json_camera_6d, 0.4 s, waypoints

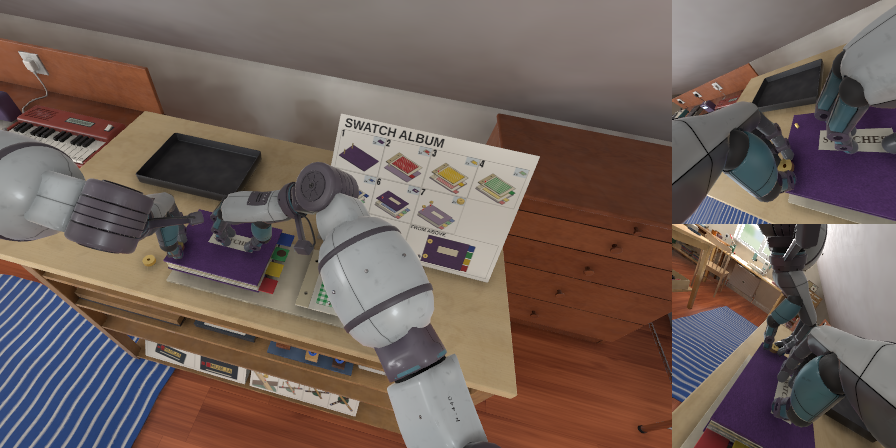R -202 35 696, -35 54 76, -91 -39 -14, 26, tips 21 35 153, 30 81 155, 6 82 154. L -330 42 687, -6 64 77, 34 74 -59, 15, tips 23 -39 152, 33 -75 155, 9 -74 154. Base. Camera 672, 7 -63 -77
{"right": {"position": [-0.202, 0.035, 0.696], "rotation": [-0.225, 0.741, -0.632, -0.909, -0.393, -0.138], "gripper": 0.026, "thumb": [0.021, 0.035, 0.153], "index": [0.030, 0.081, 0.155], "middle": [0.006, 0.082, 0.154]}, "left": {"position": [-0.330, 0.042, 0.687], "rotation": [0.939, -0.227, 0.259, 0.340, 0.736, -0.585], "gripper": 0.015, "thumb": [0.023, -0.039, 0.152], "index": [0.033, -0.075, 0.155], "middle": [0.009, -0.074, 0.154]}, "base": [0.000, 0.000, 0.000]}

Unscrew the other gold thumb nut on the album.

{"right": {"position": [-0.203, 0.038, 0.699], "rotation": [-0.225, 0.741, -0.633, -0.907, -0.396, -0.142], "gripper": 0.030, "thumb": [0.021, 0.031, 0.153], "index": [0.030, 0.081, 0.155], "middle": [0.006, 0.082, 0.154]}, "left": {"position": [-0.330, 0.041, 0.688], "rotation": [0.879, -0.318, 0.355, 0.470, 0.704, -0.532], "gripper": 0.016, "thumb": [0.023, -0.038, 0.152], "index": [0.034, -0.076, 0.155], "middle": [0.009, -0.075, 0.154]}, "base": [0.000, 0.000, 0.000]}
